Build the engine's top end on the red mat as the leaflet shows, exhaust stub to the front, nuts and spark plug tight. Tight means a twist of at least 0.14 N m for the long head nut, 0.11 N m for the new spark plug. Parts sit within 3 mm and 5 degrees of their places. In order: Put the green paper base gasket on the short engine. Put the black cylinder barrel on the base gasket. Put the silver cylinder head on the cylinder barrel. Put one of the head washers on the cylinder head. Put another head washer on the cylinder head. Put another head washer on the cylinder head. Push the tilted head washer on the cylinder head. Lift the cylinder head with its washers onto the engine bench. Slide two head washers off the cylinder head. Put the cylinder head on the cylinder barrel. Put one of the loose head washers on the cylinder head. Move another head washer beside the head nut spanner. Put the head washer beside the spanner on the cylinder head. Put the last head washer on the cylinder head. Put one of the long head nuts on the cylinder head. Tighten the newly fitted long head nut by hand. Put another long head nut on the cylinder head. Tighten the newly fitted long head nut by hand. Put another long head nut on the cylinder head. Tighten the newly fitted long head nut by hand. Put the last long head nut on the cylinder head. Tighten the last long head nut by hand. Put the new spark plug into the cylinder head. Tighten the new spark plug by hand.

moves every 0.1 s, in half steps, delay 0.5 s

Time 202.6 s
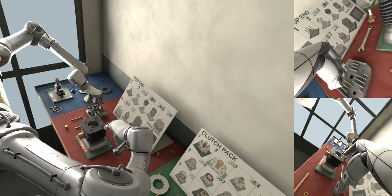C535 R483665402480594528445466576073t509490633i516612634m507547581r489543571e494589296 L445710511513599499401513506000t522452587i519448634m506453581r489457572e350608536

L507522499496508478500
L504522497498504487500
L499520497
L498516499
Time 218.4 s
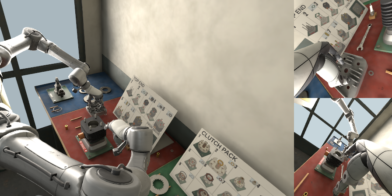C535 R483665402480594527444466576073t509490633i516612634m507547581r489543571e494589296 L443705507500600500400500499026t514479634i516422635m507452568r489453560e346614536

L504420448t501477494
L505420446t501476494
L506422445t500477494
L507432438500502500500t500477494e545470492
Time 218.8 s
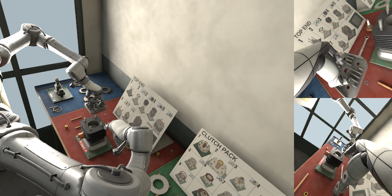C535 R483665402480594527444466576073t509490633i516612634m507547581r489543571e494589296 L444691498500600500400500498026t514479634i516422635m507452568r489453560e347609536

L509452426t500477494e556480493
L512476416t500477494e574496489
L512494412t500477494e582510486
L510508411t500477494e591518477
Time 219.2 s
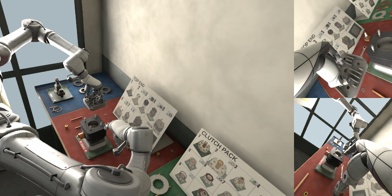C535 R483665402480594527445466576073t509490633i516612634m507547581r489543571e494589296 L446676487500600500400500498026t514479634i516422635m507452568r489453560e352603535

L510510411498502499500t500477494e588522474
L509512419t500477495e580524472
L506514436t500477495e568524473
L502514458t500477494e543518482
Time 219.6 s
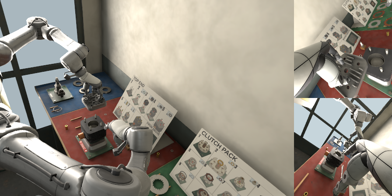C535 R483665402480594527444466576073t509490633i516612634m507547581r489543571e494589296 L448666472500600500400500499026t514479634i516422635m507452568r489453560e363599534

L499512477t500476494e526514489
L496508491t500476494e512508495
Lt500476495
Lt500476494
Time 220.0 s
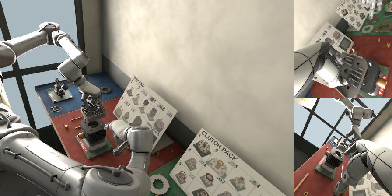C535 R483665402480594527445466576073t509490633i516612634m507547581r489543571e494589295 L451669455500600500400500500026t514479634i516422635m507452568r489453560e381603529

Lt499476494
L498496499t499476494
Lt499476494
Lt499476494
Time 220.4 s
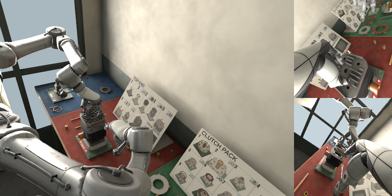C535 R483665402480594527445466576073t509490633i516612634m507547581r489543571e494589296 L452672448500600500400500500026t514479634i516422635m507452568r489453560e387606526

L496496503t499476494
Lt499476494
Lt499476494
Lt499476494
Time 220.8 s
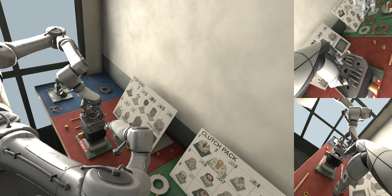C535 R483665402480594528445466576073t509490633i516612634m507547581r489543571e494589296 L452672448501600499400501500026t514479634i516422635m507452568r489453560e387606526

Lt499476494i504524493
Lt499476494
L496496500t498476494
L496498500t499476494
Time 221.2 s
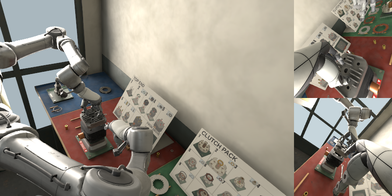C535 R483665402480594528445466576073t509490633i516612634m507547581r489543571e494589296 L452673448501600499400501500026t514479634i516422635m507452568r489453560e387606526

L496502500501500498500t498476494
L496504500t498476494
L496506500t498476494
L497506501t499476494
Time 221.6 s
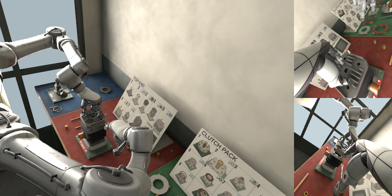C535 R483665402480594528445466576073t509490633i516612634m507547581r489543571e494589296 L452673448501600499400501500026t514479634i517422635m507452568r489453560e387606526

L497506501t499476494
L497506501t499476495i502523494
L498508499t499476495
L498508499t499476494
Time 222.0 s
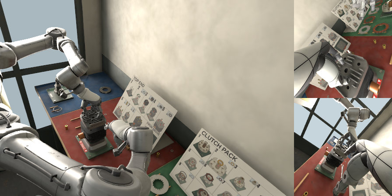C535 R483665402480594528445466576073t509490633i516612634m507547581r489543571e494589296 L452674449501600500400501500026t514479634i517422635m507452568r489453560e387608526

L496508500t499476494
L496506500t499476494
L496504500t499476494
L497500501t499476494
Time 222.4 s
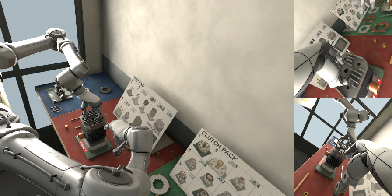C535 R483665402480594528445466576073t509490633i516612634m507547581r489543571e494589296 L452677449501600500400501500026t514480634i517423635m507452568r489453560e387609526

Lt499476494
Lt499476494
Lt499476494
Lt499476494
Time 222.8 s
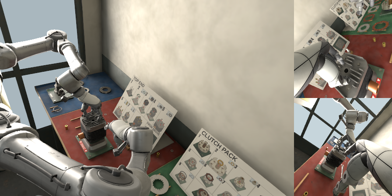C535 R483665402480594528445466576073t509490633i516612634m507547581r489543571e494589296 L452679449501600500400501500026t514479634i517423635m507452568r489453560e387611526

Lt499476494
Lt499476494
Lt499476494
L496494500t499476494
Lt499476494
Lt499476494
Lt499476494
Lt499476494i503523493
L496496500t499476494
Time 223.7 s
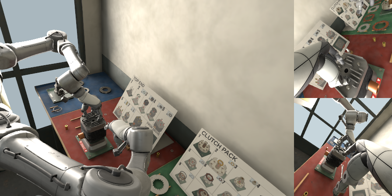C535 R483665402480594528445466576073t509490633i516612634m507547581r489543571e494589296 L452679449501600500400501500026t514479634i517423635m507452568r489453560e387611526

L496498500t499476494
L496502500t499476494
L498504499t499476494
L498504499t499476494
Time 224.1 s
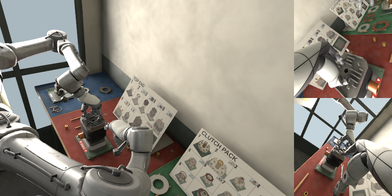C535 R483665402480594528445466576073t509490633i516612634m507547581r489543571e494589296 L452679449501600500400501500026t514479634i517422635m507452568r489453560e387611526

L496504500t499476494
Lt499476494
Lt499476494
Lt499476494
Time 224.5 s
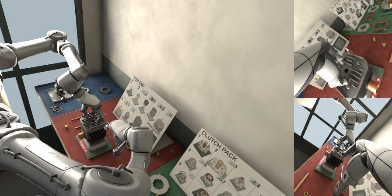C535 R483665402480594528445466576073t509490633i516612634m507547581r489543571e494589296 L452680449501600500400501500026t514479634i517423635m507452568r489453560e387612526

Lt499476494
Lt499478495i502522494
L498500499t500489498i501511498
Lt500501500i501500500
Li500499500
hold
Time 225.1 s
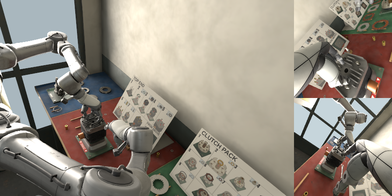C535 R483665402480594528444466576073t509490633i516612634m507547581r489543571e494589296 L452681448501600500400501500028t513481634i517422635m507452568r489453560e387613525

Lt500499500i500499500
Lt500501500
Lt499504500i500495500m500500501r500501501
Li500495500m500501506r500502505
Li499495500m500502508r500501506
Lt500499500i499498500m500501508r500501506
L495492502t500499500i499500500m500500506r500501506
L495482502
L497472501m500500502r500501503
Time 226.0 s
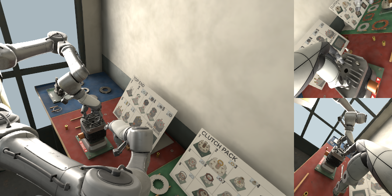C535 R483665402480594528445466576073t509490633i516612634m507547581r489543571e494589296 L452681448501600500400501500034t513485634i517416635m507452570r489454562e387613525

L498466499m500500501
L498474499
hold
hold
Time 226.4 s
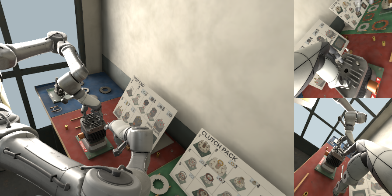C535 R483665402480594528445466576073t509490633i516612634m507547581r489543571e494589296 L452680449501600500400501500034t513484634i516415635m507453579r489456570e387612526

hold
hold
L496498500
Lt499503501i500495501
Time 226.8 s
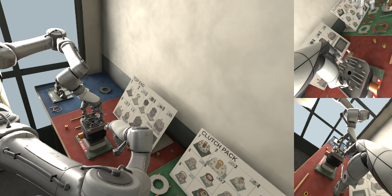C535 R483665402480594528445466576073t509490633i516612634m507547581r489543571e494589296 L452675448501600500400501500033t513484634i516415635m507453580r490457571e387608526

Lt498511501i500486501
L497498501t497520500i500479500
Lt497522498i501479498
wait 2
Li500498499
hold
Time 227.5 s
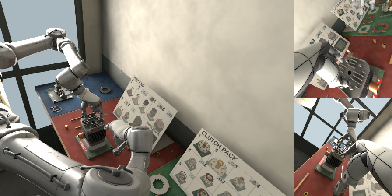C535 R483665402480594528445466576073t509490633i516612634m507547581r489543571e494589296 L452675448501600500400501500045t512491635i516405637m507453580r490457571e387608526

R498498499500496500500 L495498506t501496501i500502501
R505496494498484499500 L488492528500498500500t501492501i499504500
R515490488497468496500 L479488554500496500500t502489501i500507500
R525486482496448495500 L467484584501494498500t502489500i500509500
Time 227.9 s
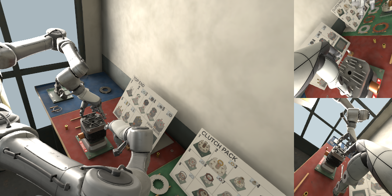C535 R483665402480594528445466576073t509490633i516612634m507547581r489543571e494589296 L452675448501600500400501500072t509510633i517389635m507453580r490457571e387608526

R532482478496432495500 L458492607499492497500t502490499i500509500
R534482475494424495500 L459520609498492499500t502491495i500510496
R534482475495422493500 L463556598500494500500t502490493i499511493
R536482474495424493500 L469586581500494500500t503490490i500510490
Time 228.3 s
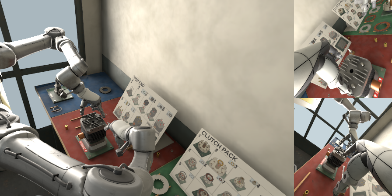C535 R485664400478594525436467569073t509490633i516612634m507547581r489543571e495588298 L450674454501600500400501499061t510502634i516396636m507453580r490457571e381606528

R537482472497424494500e524488587 L474602568500494500500t502490492i500509491
R535482471497424492500 L474608563t502490495i501509495
R534482470498422490500 L476604560501496498500t501492498i501510498
R531482471498422490500 L477594549501496498500i501505500
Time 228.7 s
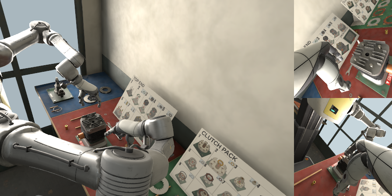C535 R492661395473596510409471530073t509490633i517612634m507547581r489543571e502588312 L443678475502600500400502494040t513488630i516410632m507453580r490457571e358605535

R531480471499422493500 L484578535501496498500i500505500e490538497
R532482469499424493500e502476548 L490556520t500498500i500504500
R535482468502424492500e496460543 L494536511t501496500
R533482467504424493500e488442536 L495516504
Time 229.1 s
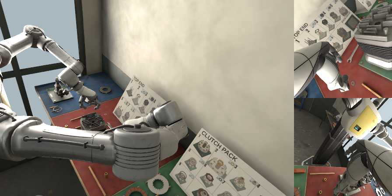C535 R499658389476597498404476486073t509490633i516612634m507547581r489543571e505586323 L438697487502600500400501491024t515477622i517421624m507453580r490457571e350612536

R531480467503422495500e485444524 L497504501t500499500i500502499
R531480467505422496500e486456506 Lt500495499i501508498m500500498r500500498
R534482466505424496500e486466488 Lt500500501i500501500m500500501r500500501
R534482466506424497500 Lt500495499i500504499m500500499r500500499
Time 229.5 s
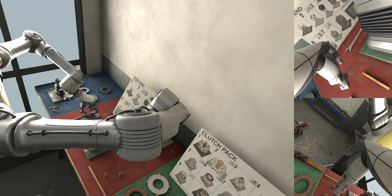C535 R507655382486598489428482433073t509490633i516612634m507547581r489543571e505580334 L436713495502600500401502489016t516473622i518428624m507453580r490457571e346621535

R534482466506424497500 Lt500501501i500497501m500500502r500500501
R535482464505424498500 Li500498501
R534480466505424498500
R532482469506424501500 Lt500501500
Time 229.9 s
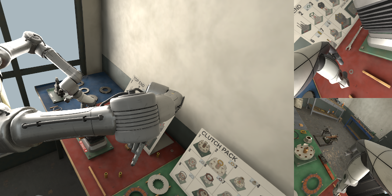C535 R515651375495599488473487405073t509490633i516612634m507547581r489543571e502571333 L435714495502600500401502489009t517469622i518432623m507453579r490457570e345621535

R526486471506424501500e467488424
R518490478505424503500e466498422
R509492487505426503500e467512420
R504494493505432503500e470516428
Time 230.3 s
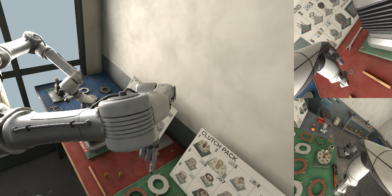C535 R522648369501600492526492404073t509490633i516612634m507547581r489543571e497566321 L436714495502600500401502489011t516469622i518430624m507454580r490457571e346621535

R500496496505442503500
R498498499504456502500
R498498499502468501500
R497498501
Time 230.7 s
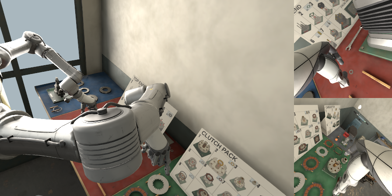C535 R527646365502600497572497430073t509490633i516612634m507547581r489543571e490566305 L436714495502600500401502489012t516470622i518429624m507453581r490457571e346621535

R497498501502494501500
hold
R496498498500500500500
hold
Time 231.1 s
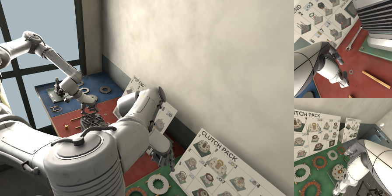C535 R527646364500600499591500458073t509490633i516612634m507547581r489543571e485568294 L436714495502600500401502489012t516470622i518429624m507453581r490457571e346621535

hold
R498498499 L498506499
L498516499
L499530497
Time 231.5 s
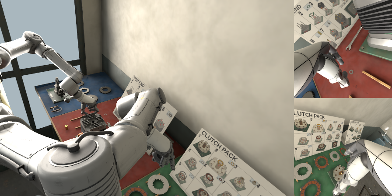C535 R527646364500600500592500460073t509490633i516612634m507547581r489543571e485569293 L436714495502600500401502489012t516470622i518429624m507453581r490457571e346621535

L499542497
L499540497
L498532499
L498520499
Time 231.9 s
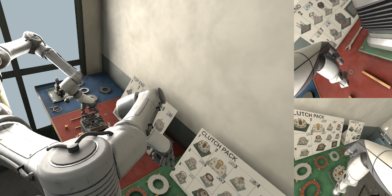C535 R527646364500600500592500460073t509490633i516612634m507547581r489543571e485569293 L436715495502600500401502489012t516470622i518429624m507453581r490457571e346622535

L497512501
L498506499
hold
hold
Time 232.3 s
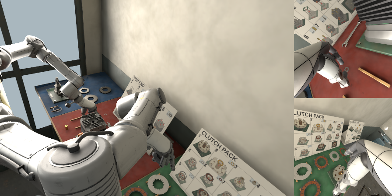C535 R527646364500600500592500460073t509490633i516612634m507547581r489543571e485569293 L436723495502600500401502489012t516470622i518429624m507453581r490457571e347627534

Li499499500
hold
hold
hold
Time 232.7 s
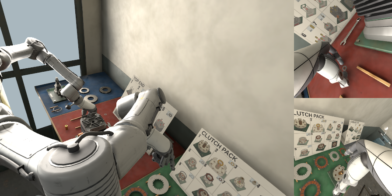C535 R527646364500600500592500460073t509490633i516612634m507547581r489543571e485569293 L436725495502600500401502489012t516470622i518430624m507453581r490457571e347630533

L497502501
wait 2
Lt500498500i500501500
Lt501496500i501504500
hold
Lt501496500i501504500
L496500498t501496500i500504500
Lt501496501i500504501
Lt501496501i500504501
Lt501496500i500504500
Lt501495500i500505500
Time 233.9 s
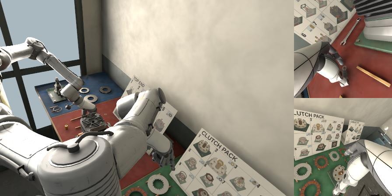C535 R527646364500600500592500460073t509490633i516612634m507547581r489543571e485569293 L436725495503600500401503489008t517467622i519432623m507453581r490457571e347630533

Lt501494500i500505500
Lt500497499i500503499m500499499
Lt501494497i501505497m500500497r500500497
Lm500500496
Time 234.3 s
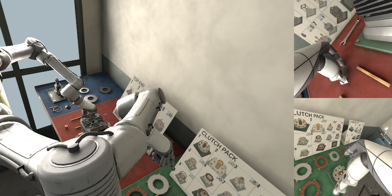C535 R527646364500600500592500460073t509490633i516612634m507547581r489543571e485569293 L436725494503600500401503489000t518461623i519436624m507454580r490457571e347630533

L497500501t501493497i501507497r500500497
L497494501t501493498m500500497r500500497
L497488501t501493498m500500497r500500497
L498482499
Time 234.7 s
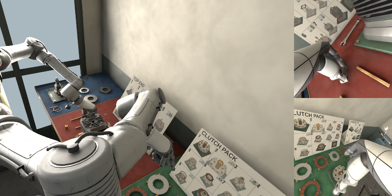C535 R527646364500600500592500460073t509490633i516612634m507547581r489543571e485569293 L436725494503600500401503489000t518460623i519437624m507453580r490457571e347630533

L498480499m500500497r500499497
L498478499
L498478499t501493497m500500497r500499498
L498482499
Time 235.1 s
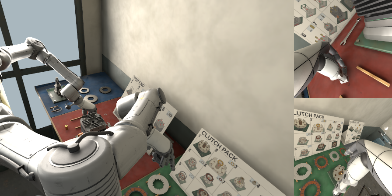C535 R527646364500600500592500460073t509490633i516612634m507547581r489543571e485569293 L436725495502600500401502489000t518460623i519437624m507453575r490456567e347629534

L498490499m500499498r499499499
hold
hold
hold
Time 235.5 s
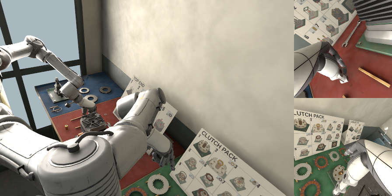C535 R527646364500600500592500460073t509490633i516612634m507547581r489543571e485569293 L436721495502600500401502489000t518460623i519437624m507453572r489456563e346626534

L499496497
L501482489500498500500
L504462479
L507438465501496498500
